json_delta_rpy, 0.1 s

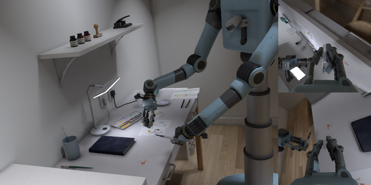R 596 -151 132, 43 63 -65, 53 -76 -38, 12. L 517 -34 69, 8 -78 -62, 51 56 -65, 8. Camera 1112 1073 781, -35 -88 -33, -90 41 -15

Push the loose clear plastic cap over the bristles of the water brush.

{"right": {"position": {"x": 15.6, "y": 16.9, "z": 3.6}, "rotation": {"roll": 4.8, "pitch": 3.5, "yaw": -4.3}, "grip": 0.00}, "left": {"grip": 0.00}}
